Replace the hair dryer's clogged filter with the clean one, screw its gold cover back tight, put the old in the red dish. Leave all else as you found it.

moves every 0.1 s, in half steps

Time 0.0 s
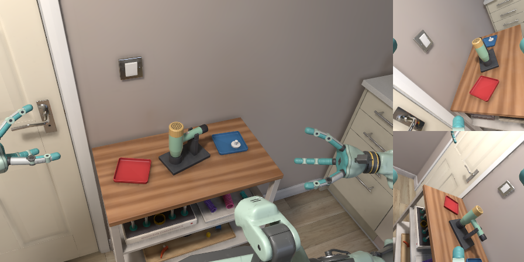C542 R585666411401507508507482598142t500418647i571541647m429541647e671721379 L409659411569513571572501430142t500582647i571459647m429459647e396694321

R501498498 L502498499
B504500502
B514501508
L500498500 B527502515
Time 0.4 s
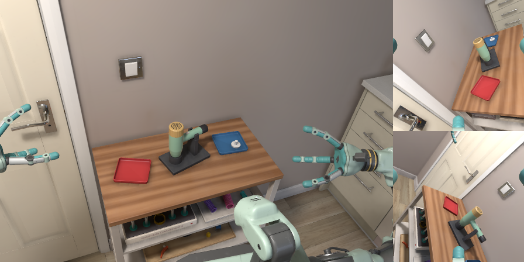C542 R583666414400507507505481598142t500418647i571541647m429541647e670721383 L407658411568513572573501431142t500582647i571459647m429459647e396694322

B539503522
B548504526
R498500506 B552504529
B551504529
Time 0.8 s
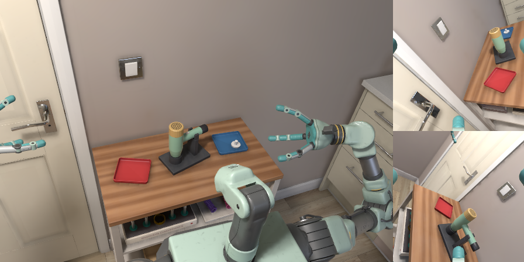C542 R569667439400507499498482598142t500418647i571541647m429541647e659721410 L393659422562514577578500437142t500582647i571459647m429459647e390694330

B546504526
B538503521
B526502515
B512501508
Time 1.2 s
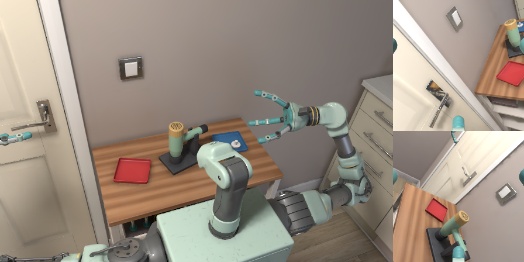C542 R557666453400507493492482598142t500418647i571541647m429541647e648721433 L383659427558514580581500442142t500582647i571459647m429459647e385694335

hold
hold
hold
hold
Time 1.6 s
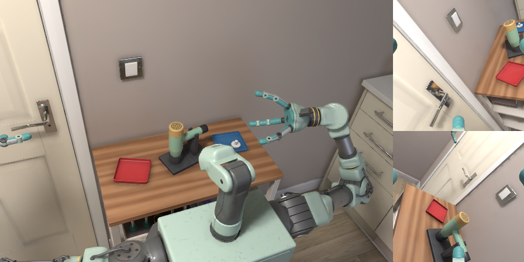C542 R558666451400507493492482598142t500418647i571541647m429541647e647721434 L384658425558513581581501442142t500582647i571459647m429459647e384694335

hold
hold
hold
hold
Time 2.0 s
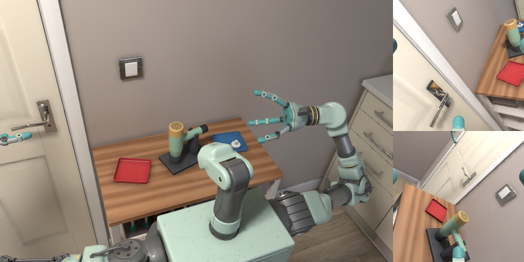C542 R558666453400507493492482598142t500418647i571541647m429541647e647721434 L383659426558513581581501442142t500582647i571459647m429459647e384694335

hold
hold
hold
R501498504496502493500t500507500i494497500m506497500 L512496503497500503500t500493500i494503500m506503500
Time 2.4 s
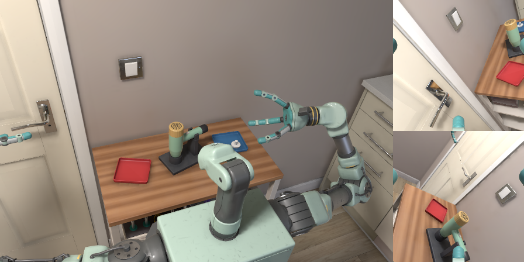C542 R558666453400507493492482598142t500418647i570541647m430541647e647721434 L383659426558513581581501442142t500582647i571459647m429459647e384694335

R500498508490504485500t500512500i490494500m510494500 L523496508494500509500t500488500i489506500m511506500
R497498518483510471500t500511500i490494500m510494500 L539496517487500517500t500489500i490506500m510506500
R496498524479514461500t500509499i491495499m509495499 L551498524482498522500t500491500i491506500m509506500
R497500526479516461500t500506500i491495500m509495500e539372477 L553498527482498522500t500494500i490506500m510506500
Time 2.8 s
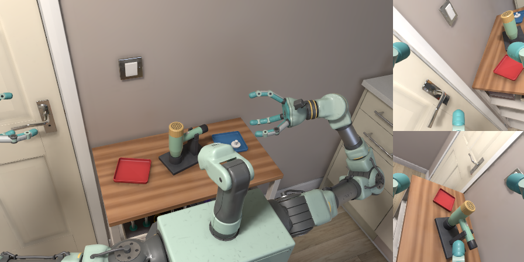C542 R557667456403523497495492600117t500433647i557533647m443533647e652709432 L389659429556524579581504442118t500567647i558467647m442467647e384692338

R500502523482516466500t500505500i490495500m510495500e522402489 L547498525482498520500t500495500i490506500m510506500
R501504519485516471500t500505500i490494500m510494500e496446514 L540500521485498519500t500495500i490505500m510505500e501488525
R500504516487516472500t500507500i490494500m510494500e479472538 L538500521485498519500t500493500i490505500m510505500
R497506518487518470500t500508500i490494500m510494500e461490560 L544502522484498521500t500492500i491505500m509505500
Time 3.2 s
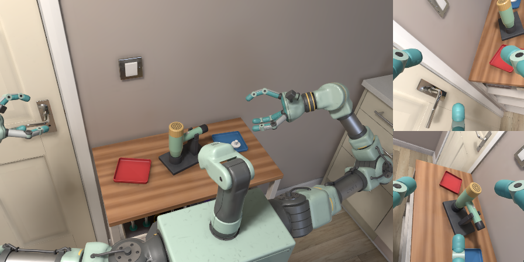C542 R557668459408539502503501600094t500440647i545526647m455526647e654696433 L396660433551537577581507442094t500560647i545474647m455474647e384690343

R496510524484526460500t500508500i490494500m510494500e440484583 L560504531478498529500t500492500i496502500m504502500
R492512531480534451500t500508500i490494500m510494500 L578508542472498536500t500491500i497502500m503502500
R490512537477544446500t500509500i490494500m510494500 L594510550468496543500t500491500
R490516539478552444500t500509500i489494500m511494500 L605516557465496546500t500499500i493504499m507504499
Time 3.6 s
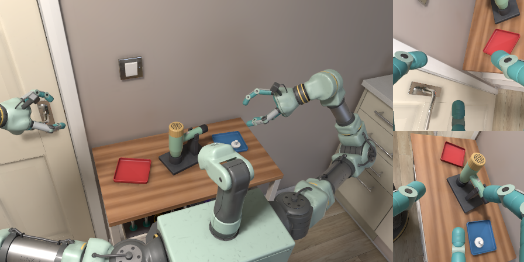C542 R555672465423563512523510597068t500451647i534519647m466519647e644691445 L408663440541558570580514442080t500549647i541476647m459476647e385684352

R490520539479560449500t500511500i489494500m511494500 L614520560465498546500t500487498i478513495m522513495
R489524541480566453500t500512500i489494500m511494500 L620524563467500545500t500495499i494504499m506504499
R488528544479570461500t500512500i495497500m505497500 L621530566473502538500t500499500i507496501m493496501
R487532548481574470500t500513500i495497500m505497500 L621534566477504531500
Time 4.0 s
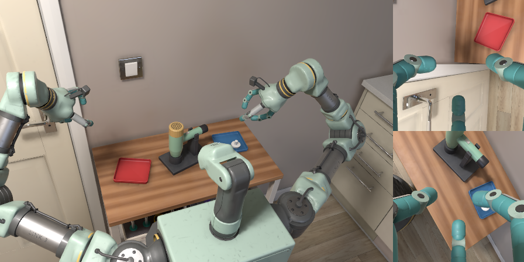C542 R554677473449582526558511581042t500466647i523514647m477514647e634680454 L426668450524578558575523438069t500545646i536479646m464479646e390673369

R488538551477576486500t500513500 L621538566479506523500
R488540553475576501500t500504498i492495497m508495497 L621540566480508520500
R490542553474576514500t500514494i479488489m521488489 L621542566483508516500t500501500
R491544556474576518500t500505499i495497498m505497498 L621544566484508514500
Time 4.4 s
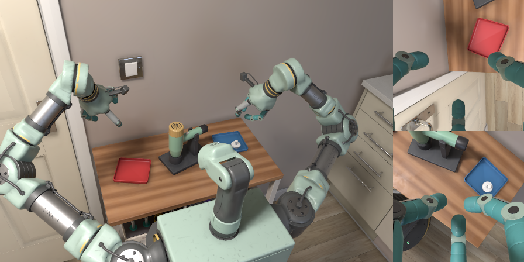C542 R553683481462587532584518552021t500476645i514508644m486508644e628678457 L443674459517585549571524433078t500546647i541476647m459476647e399666386

R489544555479578517500t500513496i489494494m511494494 L621546566483510510500
R487542555482580512500t500496503i512507505m488507505 L619546565479510509500e587492608
R486538552488578507500i511506505m489506505 L617548565475512508500
R485532550493574502500e461488521 L615550564471512509500
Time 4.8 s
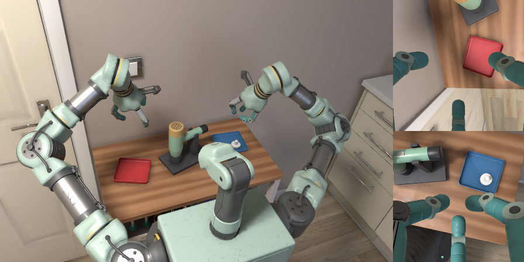C542 R551691491472588538596529503025t500479646i517510645m483510645e624681461 L465683472515592536565519426078t500547647i541476647m459476647e412663404

R488526544498566499500e465476515 L613552566468512512500
R488516536501556496500e468466512 L613552564465510513500
R493508527503542497500e475468508 L606548560465510515500
R493502519503530497500e479476507 L596544553467508516500
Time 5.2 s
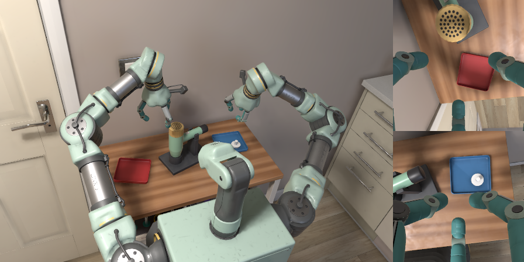C542 R550694498486589544593527474030t500477646i520511647m480511647e619676463 L483692482509598516559508420078t500547647i541476647m459476647e434660419

Re486488505 L579538544471508515500
R497498503 L565532534475506514500
L547522525483504510500
L533514515490504508500
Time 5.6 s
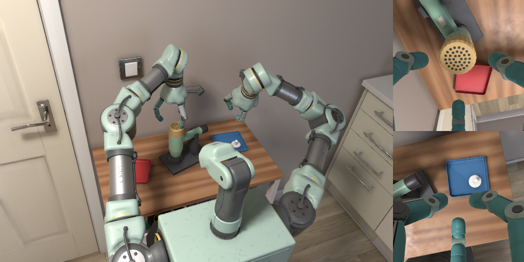C542 R550695499489588546591527470030t500477646i520511647m480511647e618674463 L494697488501600501556500417078t500547647i541476647m459476647e457657427

L517506507495502505500
hold
hold
hold
hold
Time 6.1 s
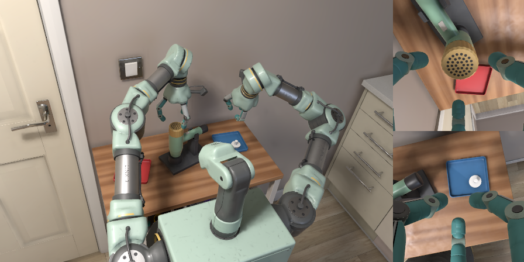C542 R550695499489588546592527470030t500477646i520511647m480511647e618674463 L495698488500600500555500417078t500547647i541476647m459476647e463657428

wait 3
R497496495 L498496493
R498494493 L498496491
hold
hold
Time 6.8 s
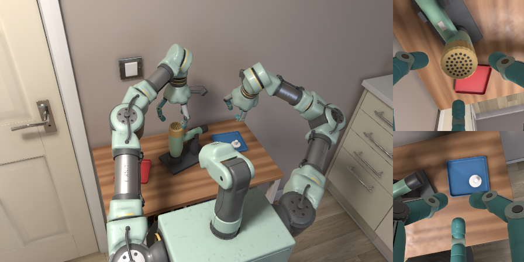C542 R550694499489588546592527470030t500477646i520511647m480511647e618674463 L495698488500600500555500417078t500547647i541476647m459476647e463657428

hold
hold
L497508495500502500500
L498518493501506498500t500496500i496502500m504502500
L498534493501512498500
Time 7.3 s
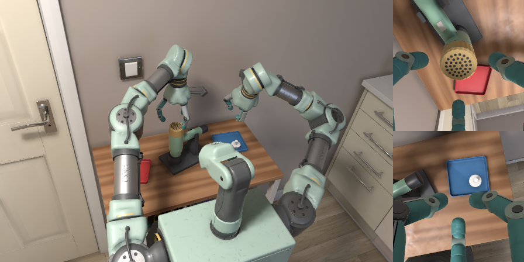C542 R550694499489588546592527470030t500477646i520511647m480511647e618674463 L495699488500600500554500416077t500546647i540477647m460477647e462658428

L498544493501516498500t500489498i486508497m514508497
L498550493500518500500t500497500i497502500m503502500
L498548493500518500500t500490499i489506498m511506498
L499538496500514500500t500498501i499501501m501501501
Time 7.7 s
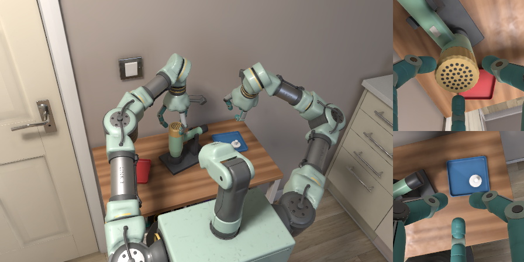C542 R550694499489588546592527470030t500477646i520511647m480511647e618674463 L495707487500600500546500411058t500538646i532482646m469482646e458663429

L499528496500512500500t500496501i497502501m503502501
L499516496t500496501i503498501m498499501
Lt500495500
Lt500494500i502499500
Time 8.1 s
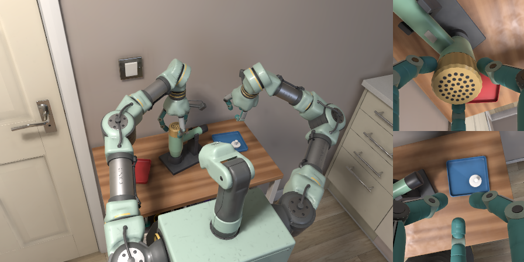C542 R550694499489588546592527470030t500477646i520511647m480511647e618674463 L495711487500600500542500409054t500532647i532481647m469482647e456665429

Lt500497499i497502499m503502499
L499498498500502500500t500490497i485509496m514508496
Lt500483492i476514490m524514490
Lt500479491i472516488m527515488
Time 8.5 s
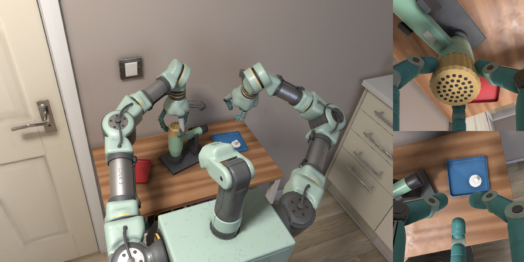C542 R550694499489588546592527470030t500477646i520511647m480511647e618674463 L495711487500600499541499409048t500529646i530483646m471484646e456665429

Li473515488
hold
hold
L500496494502490501500
L500496494502476501500
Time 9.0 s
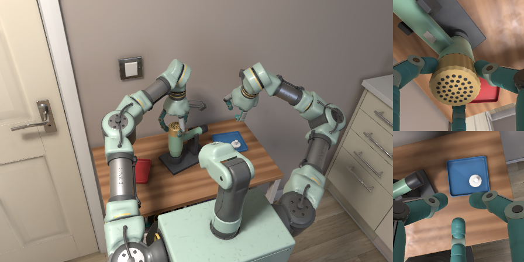C542 R550694499489588546592527470030t500477646i520511647m480511647e618674463 L495711487500600500543500410047t500528646i530483646m472484646e456665429

L502496494500452500500
L501496496501430498500e506516508
L502496499501402498500i471512488m523516488
L502496499500380500500
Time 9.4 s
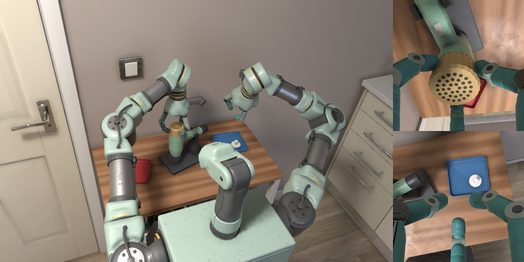C542 R550694499489588546592527470030t500477646i520511647m480511647e618674463 L495711487500600500569500428047t500528646i532485646m474482646e456667430

L502496501500366500500i470511487m522518488
L502496501500360500500
L502496501500358500500e514522508
L500496500500356500500i473514488m525515488
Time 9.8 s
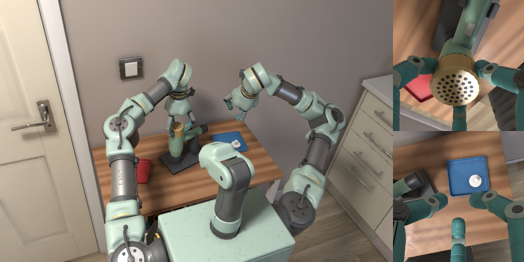C542 R550694499489588546592527470030t500477646i520511647m480511647e618674463 L496711488500600500600500505047t500528646i529483646m471485646e457669431

L498496499500356500500
L498496499500358500500
L496496499500358500500e508502502
L496496499500358500500
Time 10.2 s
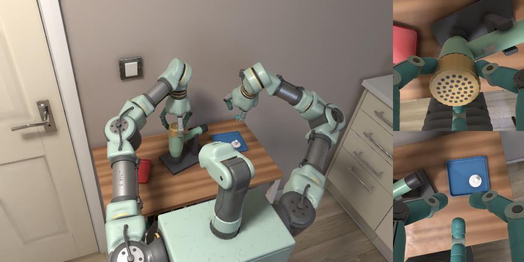C542 R550694499489588546592527470030t500477646i520511647m480511647e618674463 L496711488500600499566500575047t500528646i530483646m471485646e458671432

L494496500500358500500e506496500
L494496498500358500500
L495496497500358500500e502500499
L493496496500358500500i474515488m526514488
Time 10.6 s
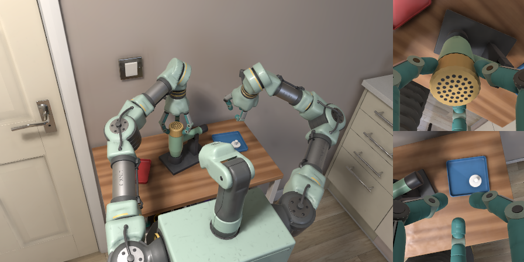C542 R550694499489588546592527470030t500477646i520511647m480511647e618674463 L495711489500600500493500600047t500528646i530483646m471485646e458671431

L493496494500358500500e500500500
L493496494500358500500
L495496495500358500500e502500501
L496496493500358500500e500498500
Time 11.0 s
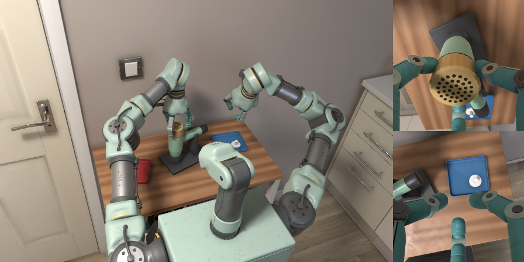C542 R550694499489588546592527470030t500477646i520511647m480511647e618674463 L494710489501600500424501565047t500528646i530483646m472484646e457671431

L496496493500358500500
L496496491500358500500e498500499
L496496491500356500500e498502499
L498496491500356500500e499498498
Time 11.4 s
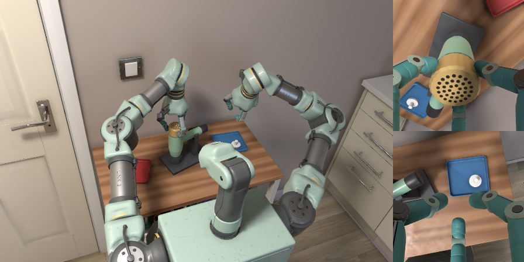C542 R550694499489588546592527470030t500477646i520511647m480511647e618674463 L494710488500600500400500491047t500528646i530483646m472484646e456671431

L498496491500358500500e502498501
L500496492500358500500e504502501
L502496492498358499500
L502496492498360499500
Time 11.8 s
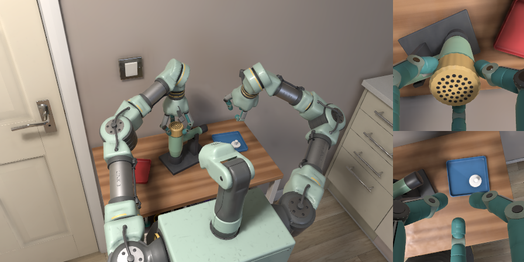C542 R550694499489588546592527470030t500477646i520511647m480511647e618674463 L494710487500600500437500423047t500528646i530483646m472484646e455671431

L502496492500380500500
L502496492500404500500t500485495i479511492m520512492
L502496494500440500500t500495498i493504498m507504498
Lt500501500i501500500m499500500
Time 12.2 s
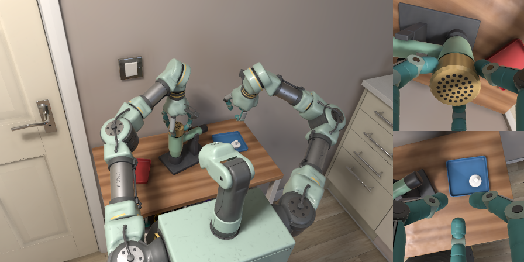C542 R550694499489588546592527470030t500477646i520511647m480511647e618674463 L494710487500600500482500402049t500529646i531483646m471484646e456673431

Lt500502500i502499500m498499500
Lt500503500i502498500m498499500
L499498496500504500500t500504500i503498500m497498500
L499498498500510500500t500508500i505497500m495497500
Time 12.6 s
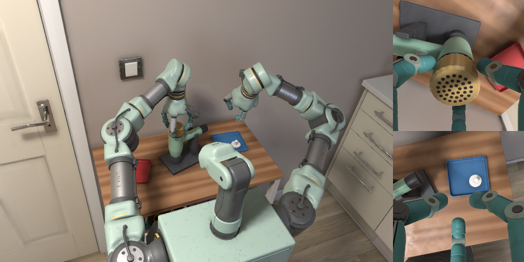C542 R550694499489588546592527470030t500477646i520511647m480511647e618674463 L495710487500600500484500401057t500534646i534481646m468482646e456673431

L499498498500528500500t500507500i502498500m496497500
L499498498500550500500i500499500m498498500
L498498499500584500500t500502500
L496496499502612499500
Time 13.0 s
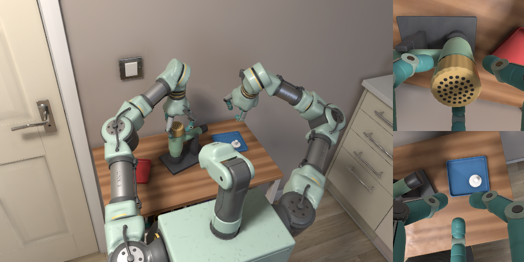C542 R550694499489588546592527470030t500477646i520511647m480511647e618674463 L494710487500600499454500411064t500540646i535480646m465480646e456672431

L496496501502632499500
L496496501502642499500
L498498499500644500500
L500498500500646500500
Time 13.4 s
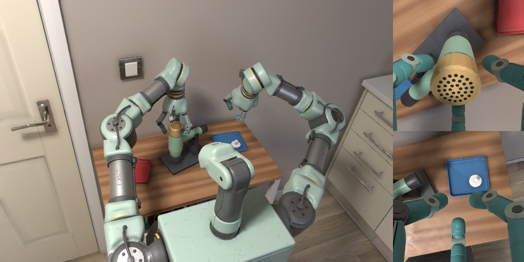C542 R550694499489588546592527470030t500477646i520511647m480511647e618674463 L494710488500600500405500469064t500540646i535480646m465480646e456668430

L500498500500646500500
L500498500502646501500e510492501
L498496499502644501500
L501498498502644501500
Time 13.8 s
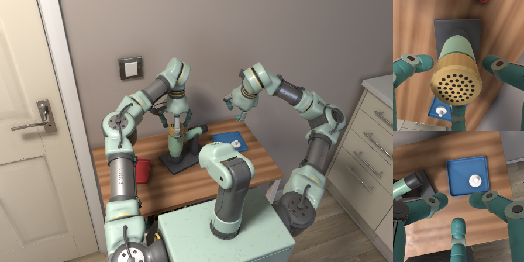C542 R550694499489588546592527470030t500477646i520511647m480511647e618674463 L494710488500600500412500548064t500540646i535480646m465480646e457666430

L501498498500644500500
L501498498500646500500
L501496498500646500500
L501498496502646499500
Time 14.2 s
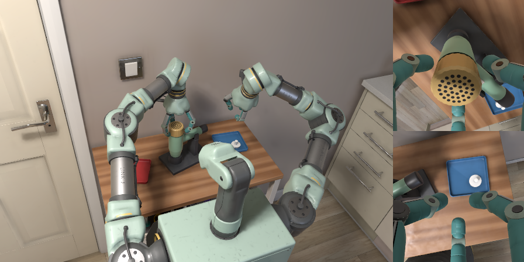C542 R550694499489588546592527470030t500477646i520511647m480511647e618674463 L495710488500600500465500594064t500540646i535480646m465480646e458663429

L503498497502644499500
L501498496502644501500
L502496494500646500500
L502498494500646500500
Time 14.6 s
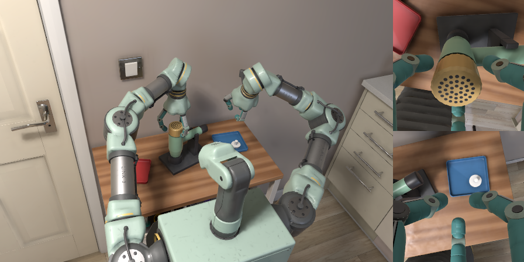C542 R550694499489588546592527470030t500477646i520511647m480511647e618674463 L495710488500600500552500585064t500540646i535480646m465480646e458661428

L502496494500646500500e508500502
L502498494502646501500
L500498494500646500500
L500498494500644500500
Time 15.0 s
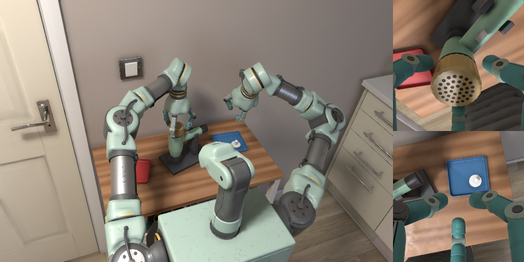C542 R550694499489588546592527470030t500477646i520511647m480511647e618674463 L495710488500600500598500520064t500540646i535480646m465480646e458660428

L498496493500644500500
L498498493501644498500
L498498493501646498500
L496498493501642498500t500496500i497502500m503502500
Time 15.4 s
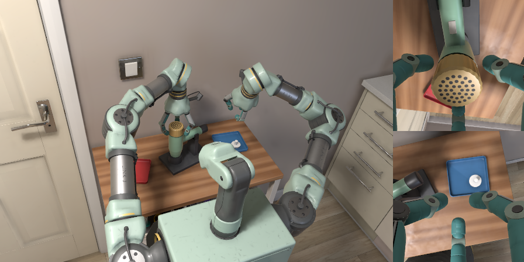C542 R550694499489588546592527470030t500477646i520511647m480511647e618674463 L495710488500600500588500452064t500540646i535480646m465480646e458658427

L495496495502628501500i496502500m504502500
L497496495502606501500t500496500i496502500m504502500
L499498496500572500500t500496500i496502500m504502500
Lt500496500i496502500m504502500
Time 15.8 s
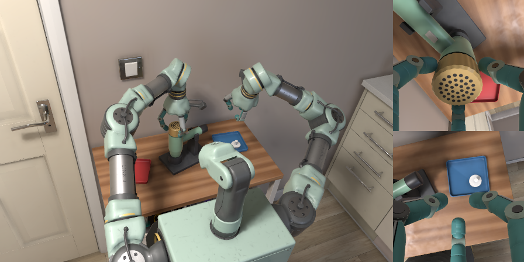C542 R550694499489588546592527470030t500477646i520511647m480511647e618674463 L495710487500600500539500408054t500534646i530482646m470482646e458657427

L499498496500516500500t500496500i496502500m504502500
Lt500499500i501500500m499500500
Lt500493498i491506497m510506497
Lt500485495i480512492m520512492
Lt500479492i473517487m528516487
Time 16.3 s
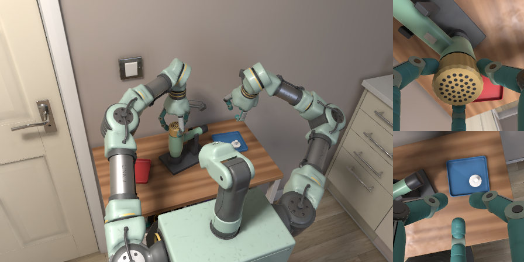C542 R550694499489588546592527470030t500477646i520511647m480511647e618674463 L495710487500600500536500407048t500532646i528483646m472484646e458657427

Lm527514487
Lt500479492m526514488
hold
L499498496500486500500
L499498498500458500500
L499498498500424500500
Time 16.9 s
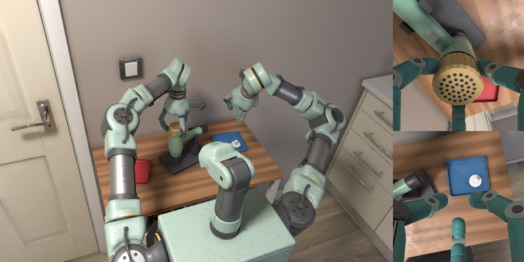C542 R550694499489588546592527470030t500477646i520511647m480511647e618674463 L495710487500600500547500412048t500531646i528484646m472484646e458657427

L499496498500392500500e504514507
L499496498500370500500
L499496498500358500500
L499496498500354500500
